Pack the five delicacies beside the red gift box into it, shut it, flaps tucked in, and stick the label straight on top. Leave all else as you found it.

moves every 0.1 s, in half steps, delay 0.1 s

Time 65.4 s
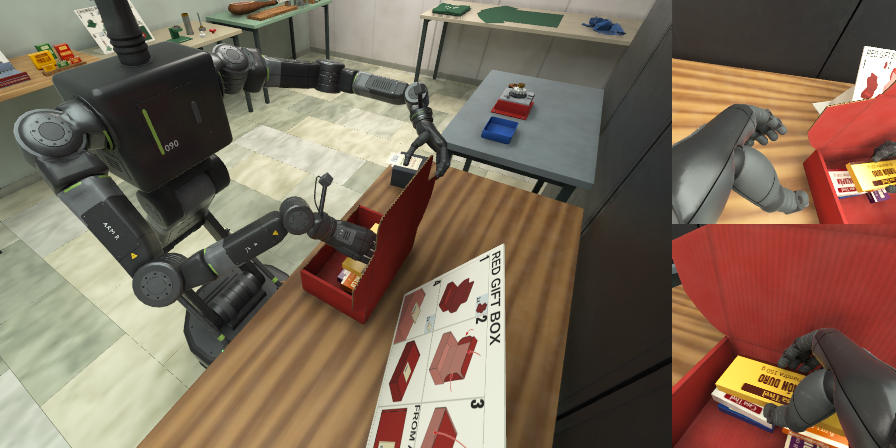C545 R519654379540582541584485448049t515514624i521576625m504581625r488581621l473580609e407638343 L558632433456561434413490548076t515499624i521408625m504408626r488407621l473406607e491599516

R500544496
R499534498
R497518499
hold
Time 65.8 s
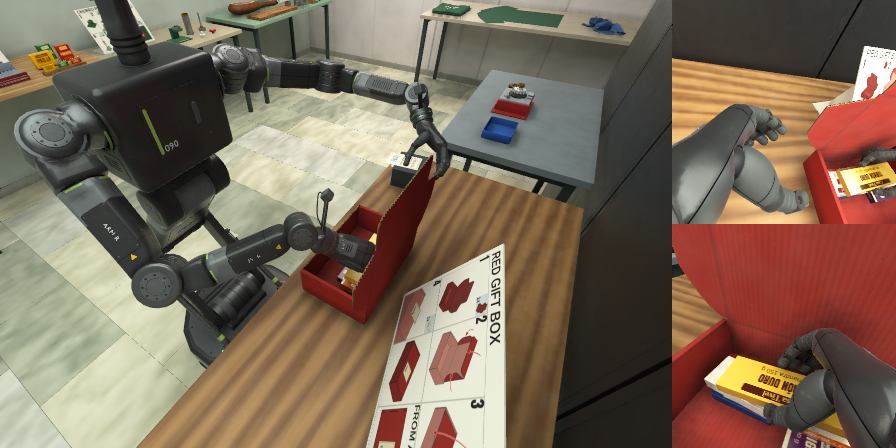C545 R519664379538582542586486451049t515514624i521576625m504581625r488581621l473580609e405640344 L558632433456561434413490548076t515499624i521408625m504408626r488407621l473406607e491599516

hold
R497498499t501517498i499493499m500493499l499499500 L508492483t500495500i500504500m500503499r500503500l500502501
Rt500506500i500498500m500497500r500499500l500499500 L517486466t500490500i500510500m500508499r500509500l500508502
Rt500499500i500501500m500501500r500501500l500501500 L531478444501502497500t500488500i500512500m500512500r500512500l500511502
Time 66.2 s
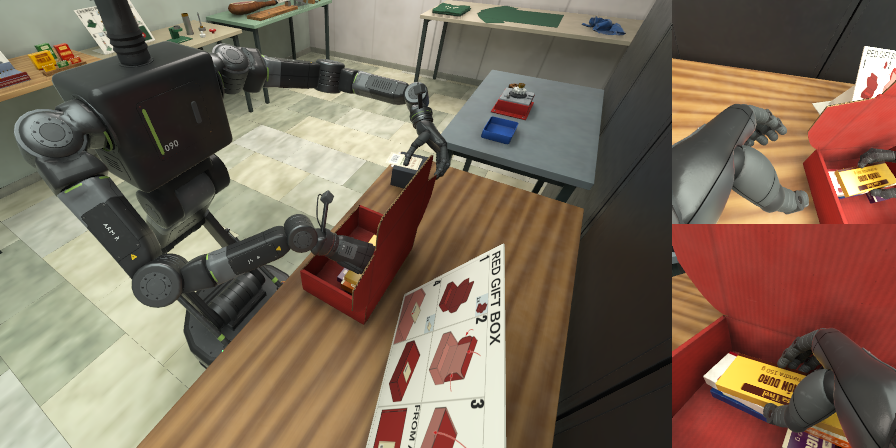C545 R519664379538582542586485451050t515514624i521576625m504581625r488581621l473580609e405640344 L559632432456561434413490548074t515498624i521409625m504409625r488408621l473406607e491599515

R497494499t500499500i500502500m500501500r500502500l500502500 L536476435t501488500i500506500m500503500r500507500l500507501
R496472500t500498500i500503500m500502500r500503500l500502500 L534476440t500499500m500501500r500501500l499501500
R490444498t500498500i500503500m500502500r500503500l500503500e506482484 L524482456t500500501i500501500m500501500r500502500l499502500
R468416493t500495500i500507500m500505500r500505500l500507500e494480468 L512488477t501486498i500509499m500506499
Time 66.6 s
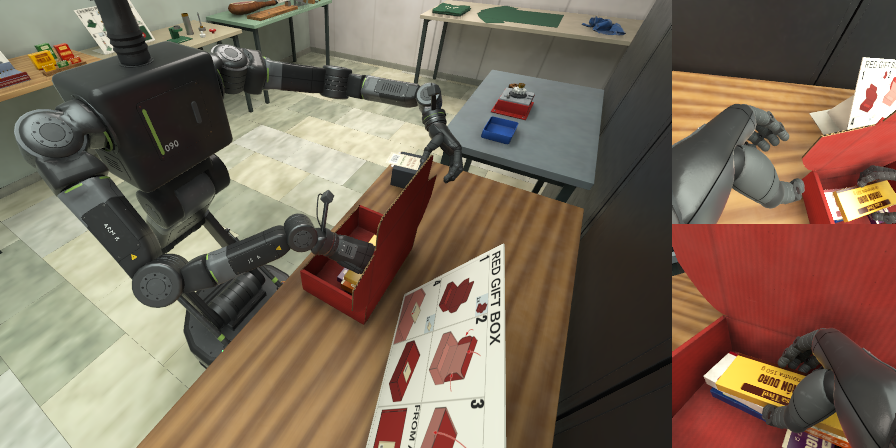C545 R519662379538582542586485451054t515512625i521578625m504583626r488583621l473582609e406639343 L566628420456561435414490549054t515486624i521419625m504416625r488417621l473415609e498600501

R443408480t500490500i500513500m500510500r500510500l500510499e476482452 Lt500499500i500502500m500502500r500502500l500501500
R422420445t500492500m500507500r500507500e450486435 Lt500497499i500502500m500502500r500501500l500501500
R415438411499500498500m500503500l500504499e430482420 Lt499507501i500496501
R412454384e414474412
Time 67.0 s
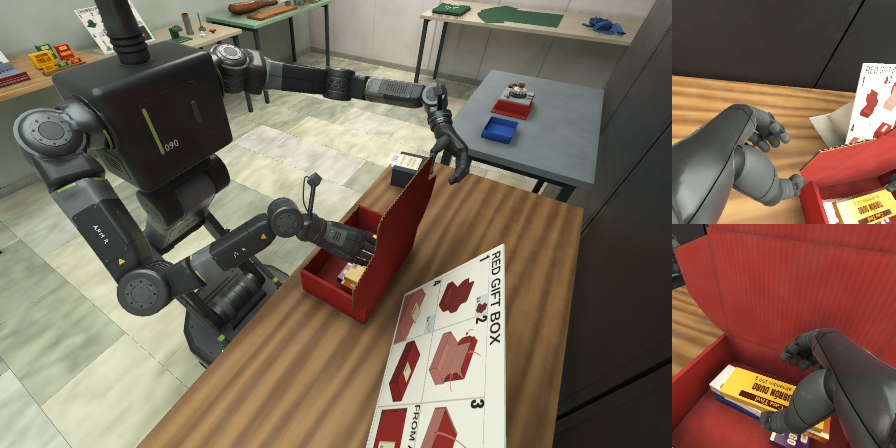C545 R511648375538582542586485451072t516503625i521589625m504592626r488592622l473592608e402636336 L567627419456561435414490549046t515482624i521423625m504420625r488420621l472418610e499599499

R413460377498500501500
R414458374498500501500
R414458374
R418460375499502498500
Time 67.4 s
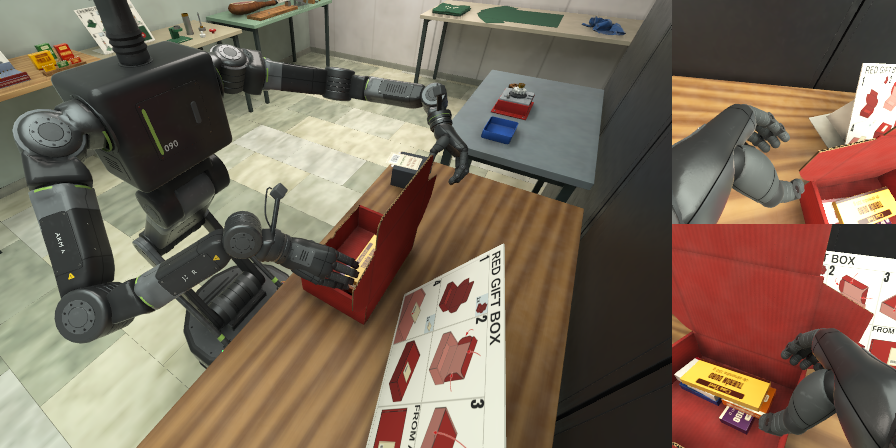C545 R494639350539583540585484450074t515502625i521591625m504592626r488592621l473593608e380629317 L567627418456562435413490549050t515485625i521420626m504421625r488420621l472418610e499599499

R427460369497502499500
R446462362497502499500
R474462362495502498500
R529464386495504498500e519460480
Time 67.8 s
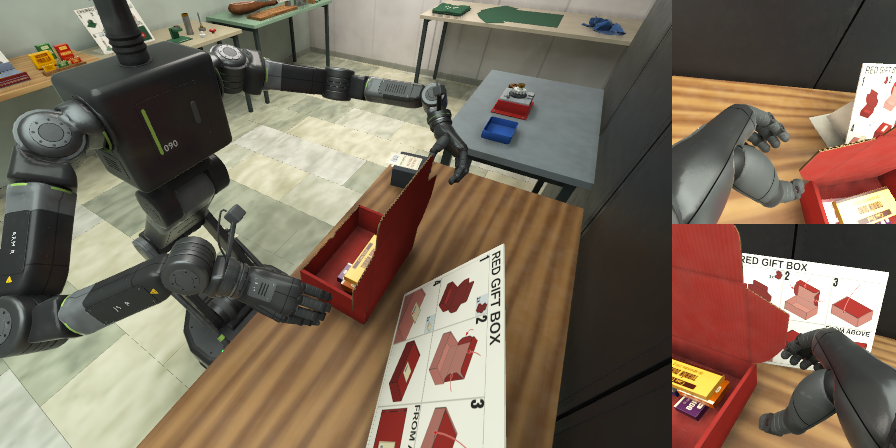C545 R482632325540583539585482450074t515502625i521591625m504592626r488592621l473593608e366619308 L567627419456562435413490549050t515485625i521420626m504421625r488420621l472418610e499599499

R580460419494504496500
R607444479495504498500
R606424530495504498500
R594404571495504498500
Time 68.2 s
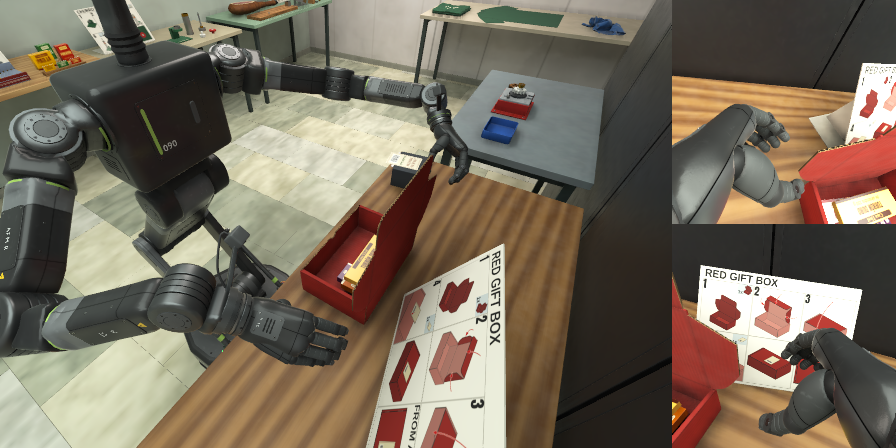C545 R493626312542583536583480449074t515502625i521591625m504592626r488592621l472593608e377615307 L567627418456562435413490549050t515485625i521420626m504421625r488420621l472418610e499599499

R580398589495504498500
R570396595
R564396596497502497500
R559400594497502497500 L497496499
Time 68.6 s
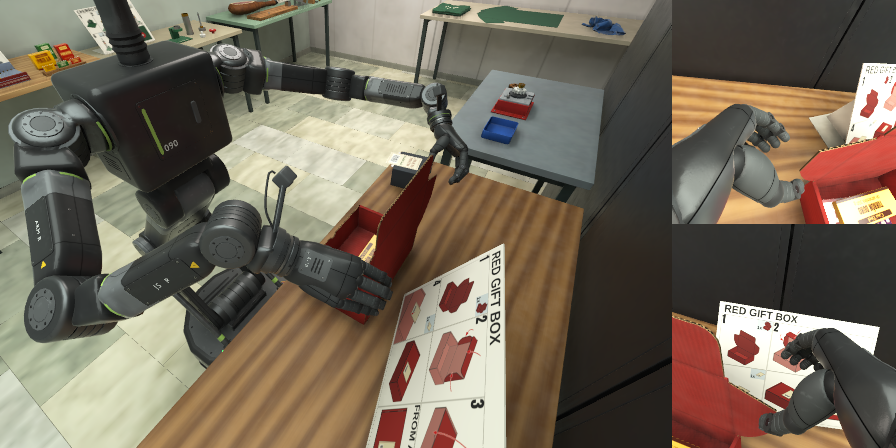C545 R509608326543584533582478448074t515502625i521591625m504592626r488592621l473593608e398609312 L567627419456562435413490549050t515485625i521420626m504421625r488420621l472418610e499599500

R554406590e590438538
R544424572497502499500
R530446550
R513470525
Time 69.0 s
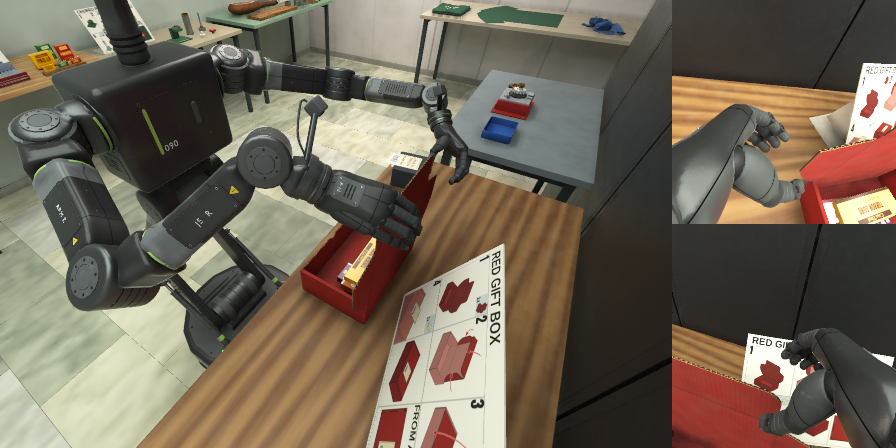C545 R520591343544584531582476447074t515502625i521591625m504592626r488592621l473593608e415599319 L567627419456562435413490549050t515485625i521420626m504421625r488420621l472418610e499599500

R502486508
hold
hold
hold
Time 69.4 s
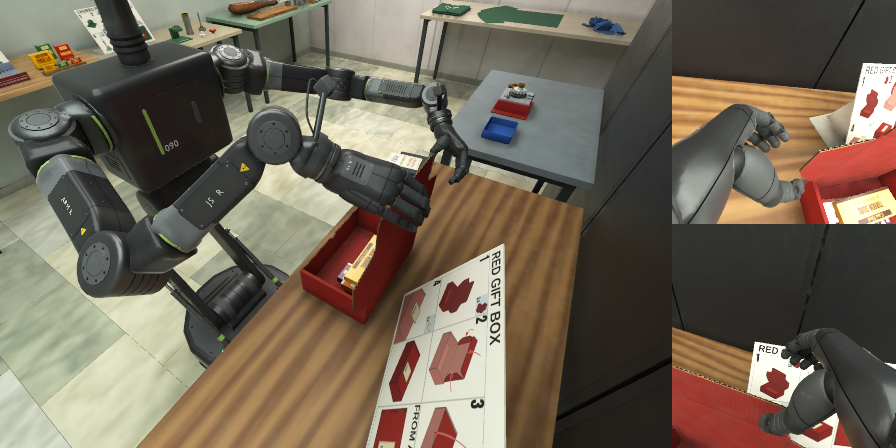C545 R522587346545584530581476447074t515502625i521591625m504592626r488592621l473593608e418596321 L567627419456562435413490549050t515485625i521420626m504421625r488420621l472418610e499599500

R497510503t500505500i500494500m500495500r500494500l500495501
R496522506t500510500i500488500m500489500r500489500l500489501
R495534509t499511500i500487500m500488500r500488500l500488501
R493534508t499510500i500488500m500488500r500488500l500488500
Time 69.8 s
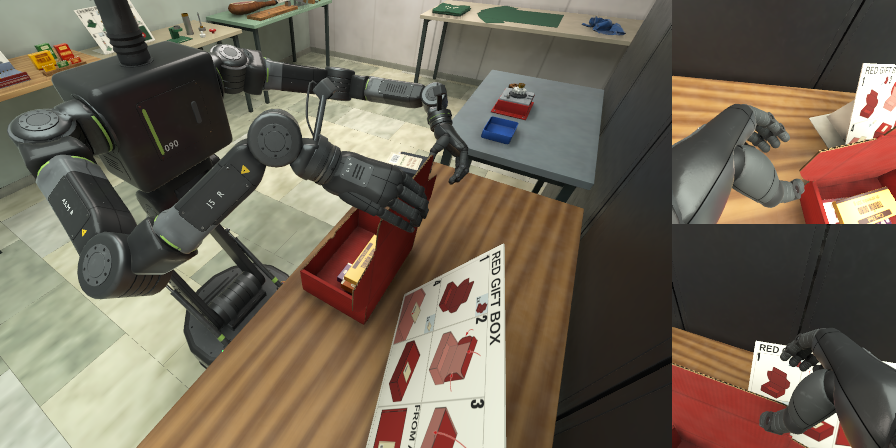C545 R522589347545584530581476447065t516506625i521585625m504587626r488586622l473587609e418597321 L567627419456562435413490549050t515485625i521420626m504421625r488420621l472418610e499599500

R493536510t500510500i500488500m500487500r500488500l500488500
R493534510t500509500i500488500m500487500r500488500l500488500
R495530509t500510500i500495500m500494500r500495500l500495500
R494526507i500498500m500498499r500495500l500497500
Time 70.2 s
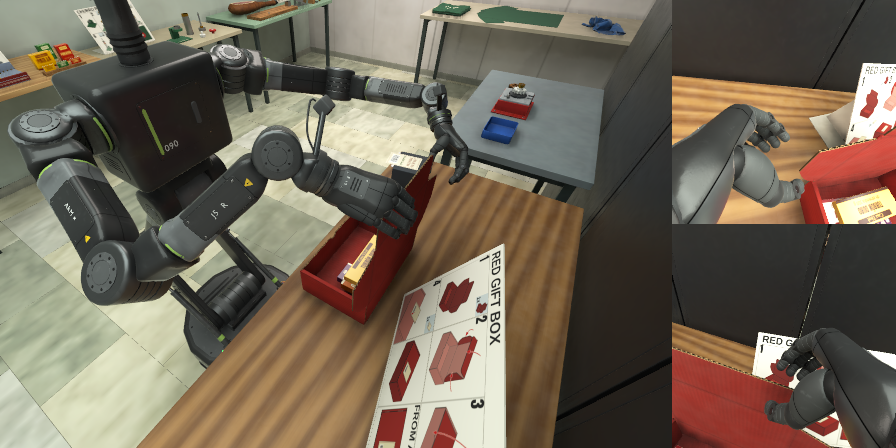C545 R522597349545584530581476447033t515520625i521568625m504568626r488569622l473570609e416603321 L567627419456562435413490549050t515485625i521420626m504421625r488420621l472418610e499599500

Rt501510498i500494499m500496499
R496506500t500502500i500498500m500497500r500498500
R497498499t500505499i500498500m500499500r500499500l500499500
Rt501515496i500494498m500497499
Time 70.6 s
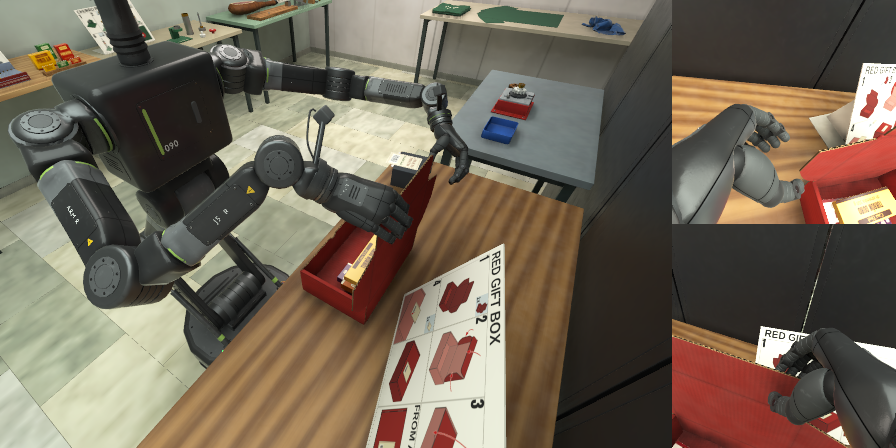C545 R522600349545584530581476447022t515528624i521564625m504565625r488566622l473569609e415604321 L567627419456562435413490549050t515485625i521420626m504421625r488420621l472418610e499599500

Rt500502500i500499500m500499500
Rt500500501i500497500m500496500r500495500l500495500
Rt499497502m500496500
Ri500497501m500495500r500495500l500495500
